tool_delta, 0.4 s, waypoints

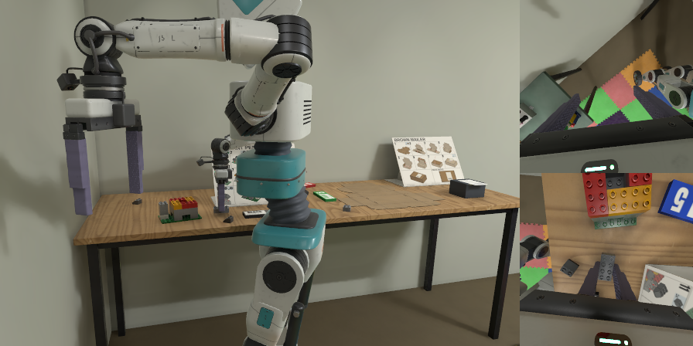R -160 442 1454, 0 100 0, -18 0 98, 31. L -255 165 606, 0 100 0, 27 0 96, 128. Base. Camera 1257, 0 20 98, 100 -1 0

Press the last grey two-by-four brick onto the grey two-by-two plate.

R582492420500499489469 L500500500
